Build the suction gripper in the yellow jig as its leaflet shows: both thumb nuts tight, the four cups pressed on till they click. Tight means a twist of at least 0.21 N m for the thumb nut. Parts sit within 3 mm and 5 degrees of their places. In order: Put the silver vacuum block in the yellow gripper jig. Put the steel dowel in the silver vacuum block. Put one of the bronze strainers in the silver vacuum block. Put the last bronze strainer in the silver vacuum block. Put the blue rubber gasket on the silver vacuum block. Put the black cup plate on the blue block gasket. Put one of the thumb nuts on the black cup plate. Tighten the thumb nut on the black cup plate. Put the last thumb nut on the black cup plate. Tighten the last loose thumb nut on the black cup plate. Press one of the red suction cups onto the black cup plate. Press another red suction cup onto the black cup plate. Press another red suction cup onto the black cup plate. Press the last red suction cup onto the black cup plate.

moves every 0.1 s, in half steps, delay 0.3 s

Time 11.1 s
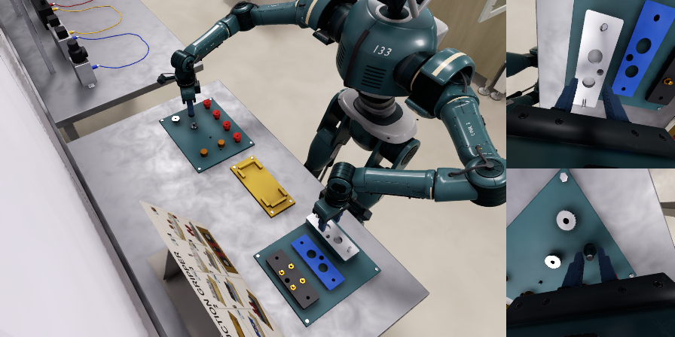C552 R442752516500600500479500598020e491690572 L553743393500600500418500442043e619662369

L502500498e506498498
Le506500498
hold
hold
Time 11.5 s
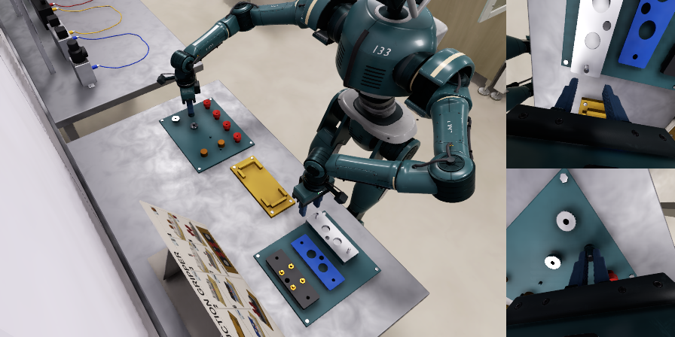C552 R442752516500600500479500598010e491691572 L543745404500600500418500442043e605663371

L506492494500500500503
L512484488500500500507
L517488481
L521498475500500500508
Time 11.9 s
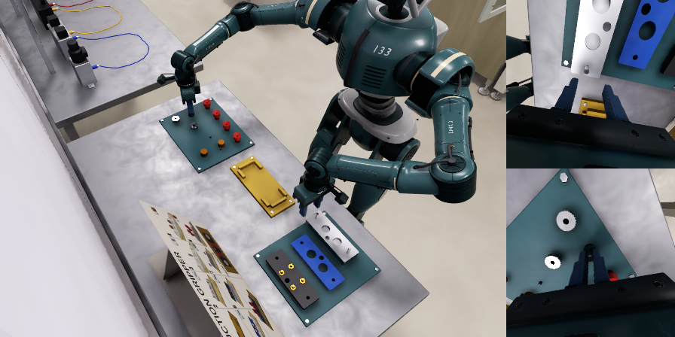C552 R442752516500600500479500598010e491690572 L543745404500600500418500442043e605663371

L529504467
L537506461500500500509
L543506455
L545508451500500500504
